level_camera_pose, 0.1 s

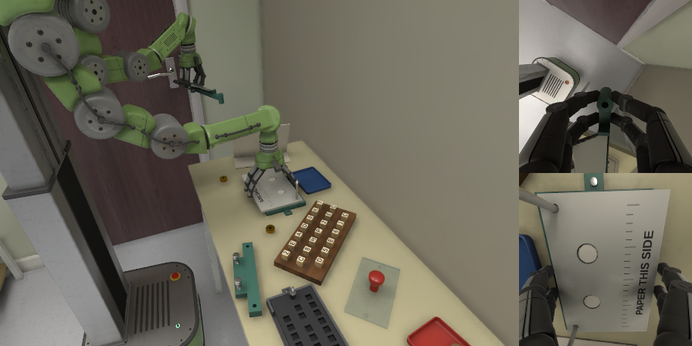R 9 689 922, 1 100 0, -94 1 -34, 126, tips 18 -80 143, 18 80 143, -18 80 143, -18 -80 143. L -307 505 1421, 0 100 0, 67 0 74, 11, tips 18 13 145, 18 -14 145, -18 -14 145, -18 13 146. Base. Camera 1514, -2 57 82, 100 4 0
R502672481501600500406501466126t500500500i500500500m500500500r500500500 L423626605500600500567500574011t500500500i500500500m500500500r500500500 B500500500

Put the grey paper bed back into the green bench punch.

R502671480500600500406500466126t500496498i500504498m500503498r500497498 L423626605500600499567500574000t499472485i501542473m501546463r501454462
